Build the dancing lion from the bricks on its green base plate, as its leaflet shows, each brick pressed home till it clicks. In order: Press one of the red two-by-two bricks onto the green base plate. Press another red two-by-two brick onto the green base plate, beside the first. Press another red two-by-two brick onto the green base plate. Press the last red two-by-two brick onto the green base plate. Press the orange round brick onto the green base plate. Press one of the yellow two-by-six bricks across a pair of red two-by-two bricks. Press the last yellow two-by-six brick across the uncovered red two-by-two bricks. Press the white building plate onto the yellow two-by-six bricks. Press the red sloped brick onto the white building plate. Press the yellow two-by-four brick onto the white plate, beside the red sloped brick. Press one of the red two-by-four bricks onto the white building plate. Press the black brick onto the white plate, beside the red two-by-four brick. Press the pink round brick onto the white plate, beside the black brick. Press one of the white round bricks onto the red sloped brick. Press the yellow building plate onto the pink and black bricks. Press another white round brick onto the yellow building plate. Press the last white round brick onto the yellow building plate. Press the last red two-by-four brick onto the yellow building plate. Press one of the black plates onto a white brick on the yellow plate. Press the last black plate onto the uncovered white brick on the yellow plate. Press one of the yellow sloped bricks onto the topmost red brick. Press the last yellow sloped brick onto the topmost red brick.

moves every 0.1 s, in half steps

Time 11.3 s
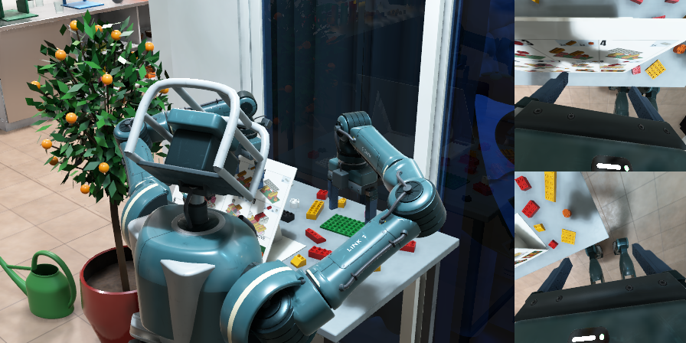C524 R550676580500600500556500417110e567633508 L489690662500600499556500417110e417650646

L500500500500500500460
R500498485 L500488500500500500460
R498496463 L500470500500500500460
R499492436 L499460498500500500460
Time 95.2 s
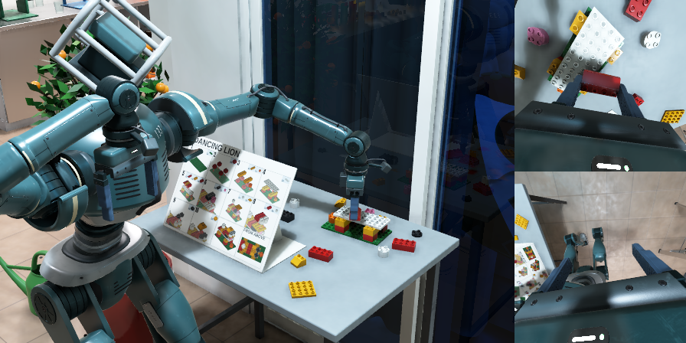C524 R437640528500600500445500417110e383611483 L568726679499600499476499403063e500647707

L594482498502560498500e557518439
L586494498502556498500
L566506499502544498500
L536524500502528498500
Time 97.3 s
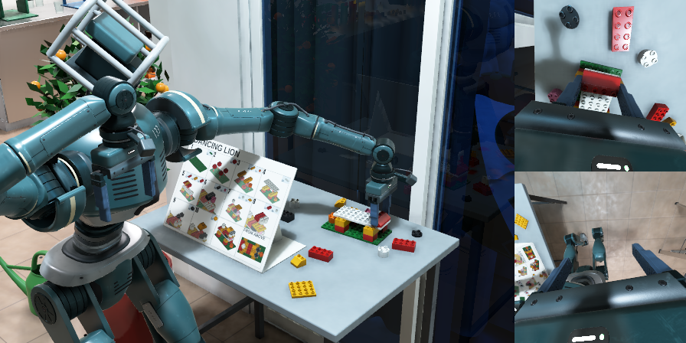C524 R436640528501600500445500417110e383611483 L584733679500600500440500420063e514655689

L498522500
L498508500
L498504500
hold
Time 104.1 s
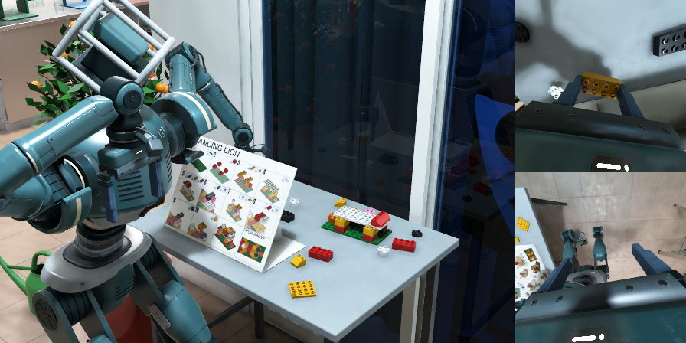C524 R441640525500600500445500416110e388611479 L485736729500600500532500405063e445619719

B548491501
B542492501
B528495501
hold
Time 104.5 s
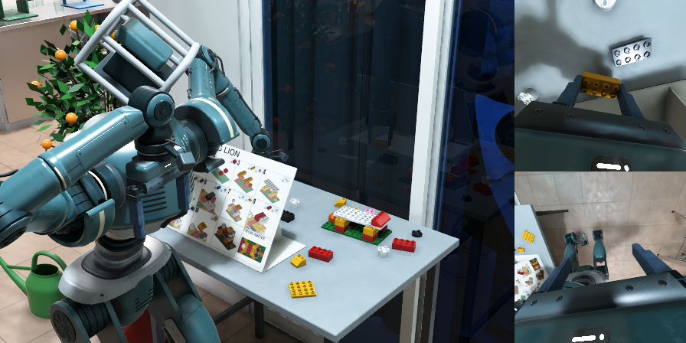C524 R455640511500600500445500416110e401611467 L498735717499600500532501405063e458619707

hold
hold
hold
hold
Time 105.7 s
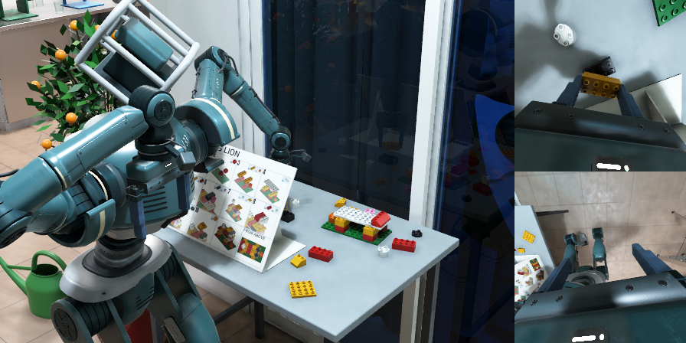C524 R455640512500600500445500416110e401611467 L512732711499600500515500401063e467619707

L594480460500532498500
L596478460500532498500e548526502
L596478460500532500500e550532502
L596478460500532500500
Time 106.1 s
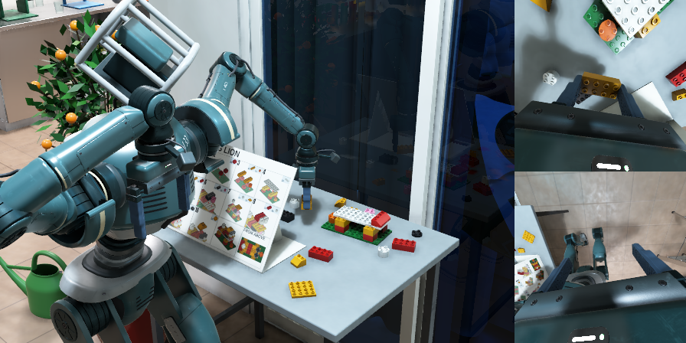C524 R455640512500600500445500416110e401611467 L535727701499600500488500401063e478624708

L594480460500532500500
L594480460500532498500
L594478460500532498500
L594480460500532500500
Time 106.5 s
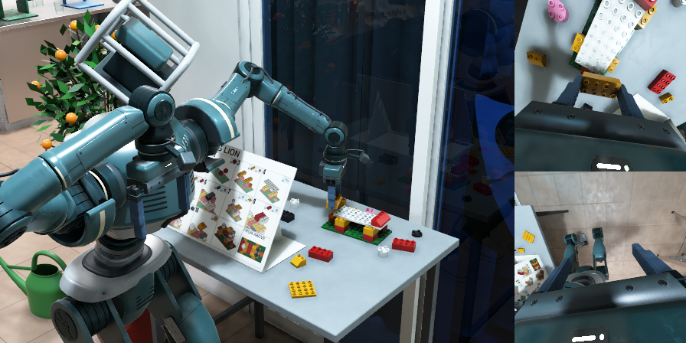C524 R455640512500600500445500416110e401610467 L554723693500600500465500406063e491631706

L594482460500530500500
L591486462500530500500
L581496467502526498500
L565508473502522498500
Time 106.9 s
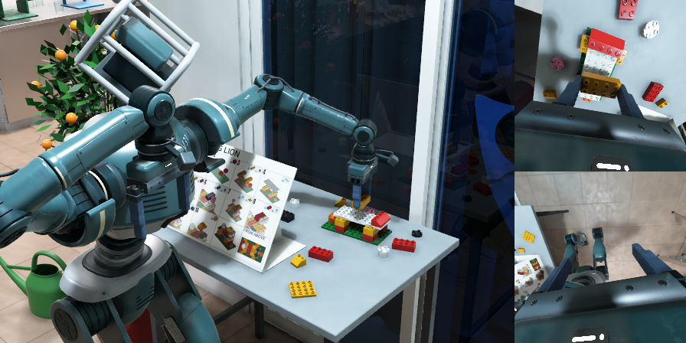C524 R455640512500600500445500416110e401610467 L571721686499600500448499415063e505639700

L539520482500516498500
L518526493500508500500
L504520500
L500508500
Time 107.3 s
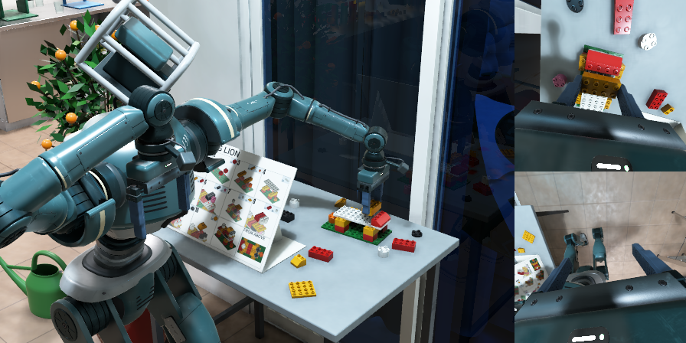C524 R455640512500600500445500416110e401610467 L579725683499600500440500420063e510643697

hold
hold
L500500502500502500500
L500502502
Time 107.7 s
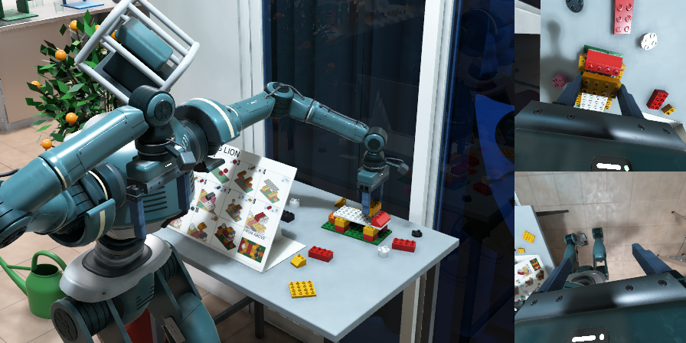C524 R455640512500600500445500416110e401610467 L578725683499600500440500420063e510643697

L500510502
L500518500
L502518498
L502512498
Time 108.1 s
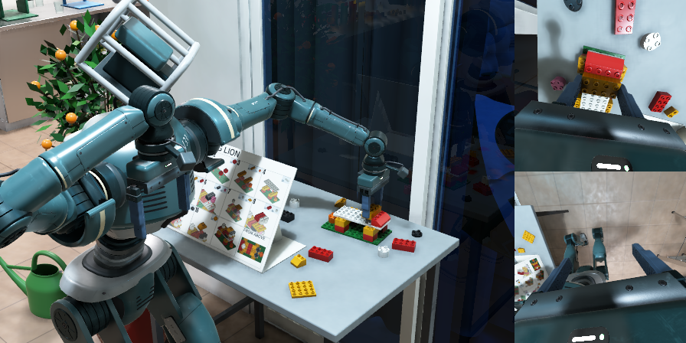C524 R455640512500600500445500416110e401610467 L579728683499600500440500420063e511644696

L500510500
L500512500
L500512500
L500512500
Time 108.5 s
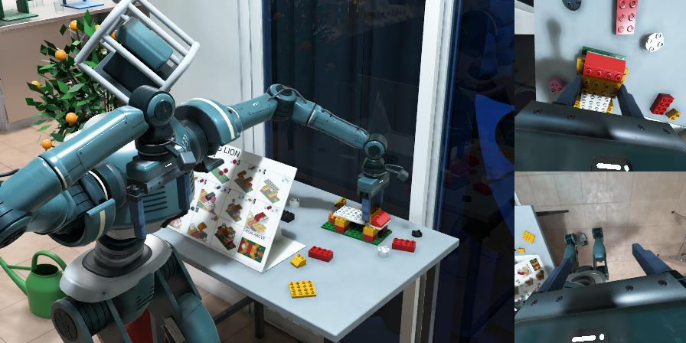C524 R455640512500600500445500416110e401610467 L579731683499600500440500420063e512644696

L500518500
L500526500
L500534500
L500542500
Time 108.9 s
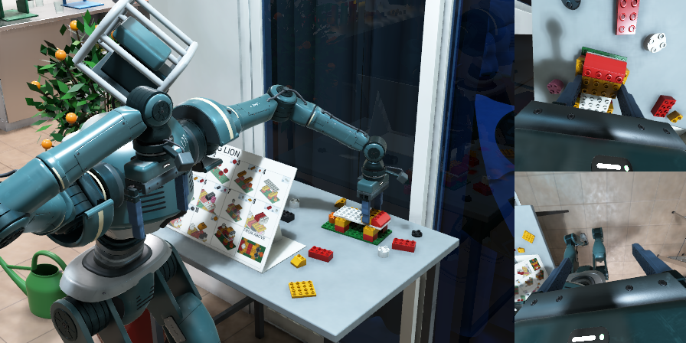C524 R454640512500600500445500416110e401610467 L579732683500600500440500420063e513645695

L500538500
L500536500
L500520500
L500506500
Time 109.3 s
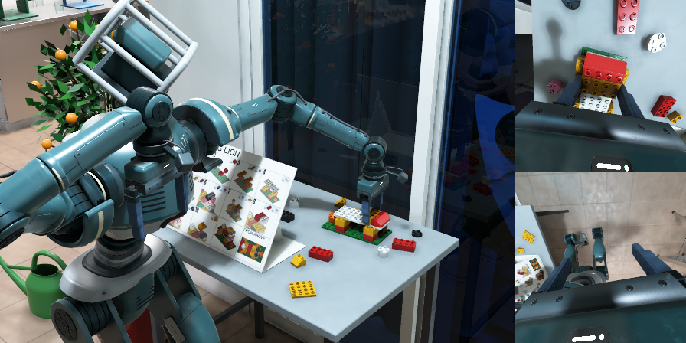C524 R454640512500600500445500416110e401611467 L579732683500600500440500420063e513645695

L500502500
hold
hold
hold
L500500498500500500517
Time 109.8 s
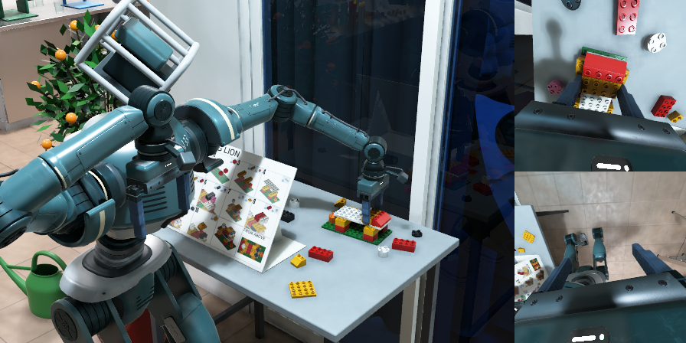C524 R455640512500600500445500416110e401610467 L579732683500600500440500420063e512645695

hold
L500498500
hold
L500496502
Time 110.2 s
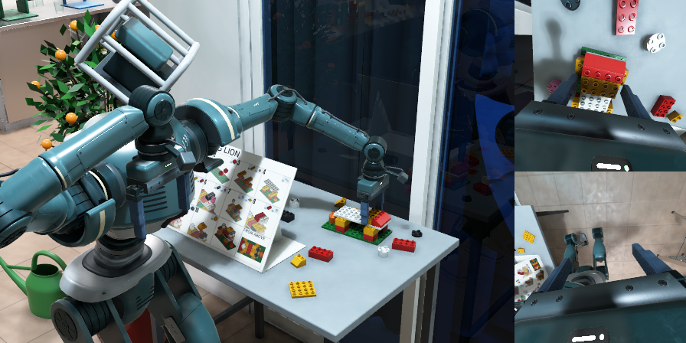C524 R455640512500600500445500416110e401610467 L579732683500600500440500420080e512645695

L500492502
L500478500500502500500
L502462496500508500500
L515458483500530500500
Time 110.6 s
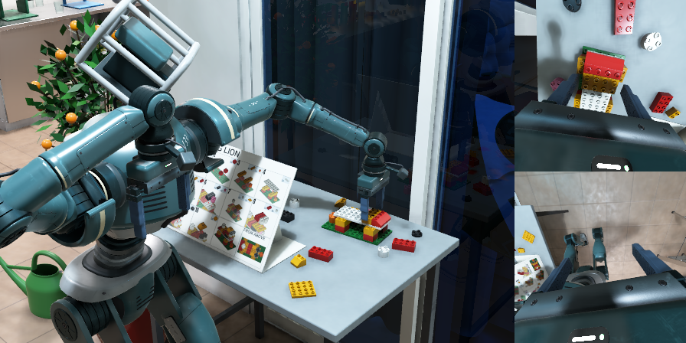C524 R455640512500600500445500416110e401610467 L579728683500600500438500422080e511644696

L531464469500550500500
L540478458500562502500
L544488454500564502500
L546498452500564500500
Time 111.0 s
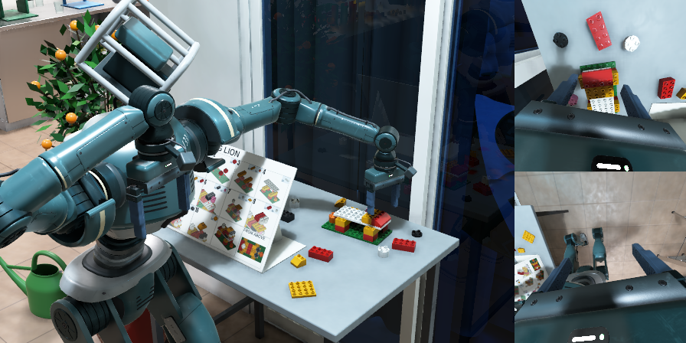C524 R455640512500600500445500416110e401610467 L586722675499600500412499453080e517647692

L548504452500562498500
L546514454500562500500
L540524458500562500500e540520452
L533540467500564498500e534518457
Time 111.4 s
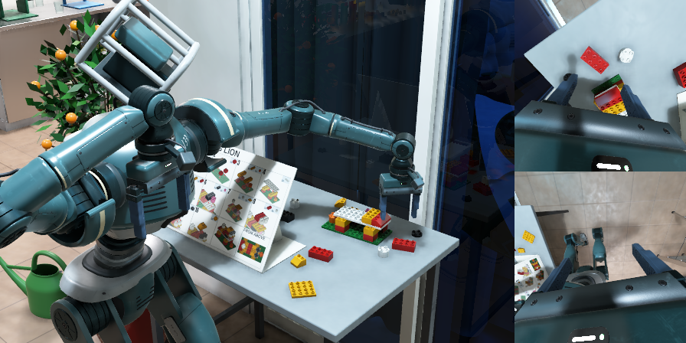C524 R455640512500600500445500416110e401611467 L596725666499600500400499496080e525652682

L525548475500562498500
L513550485500552500500
L506540494500538500500
L502522500500522498500
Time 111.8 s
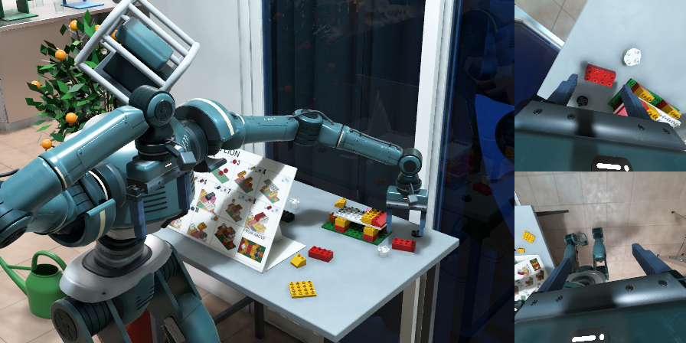C524 R455640512500600500445500416110e401611467 L599734662499600500406499533080e529657675

hold
hold
hold
L502528500
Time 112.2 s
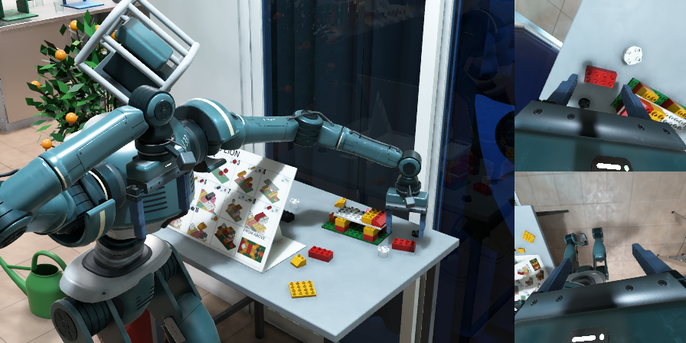C524 R455640512500600500445500416110e401611467 L599735662500600500407500537080e529657675

L502552502
L500552500
L500532500
L500516500502500500500
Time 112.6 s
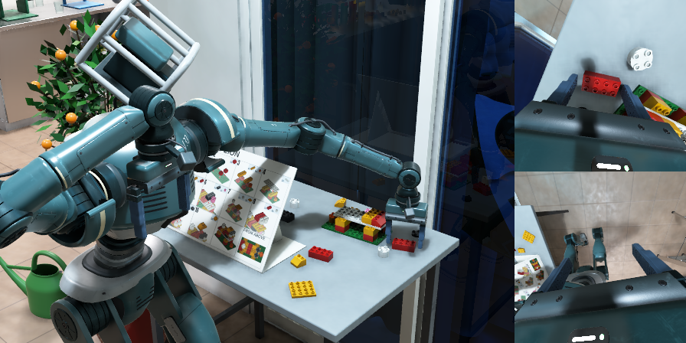C524 R455640512500600500445500416110e401611467 L599744662500600500407500537080e530661672

hold
hold
hold
L500498500500500500460
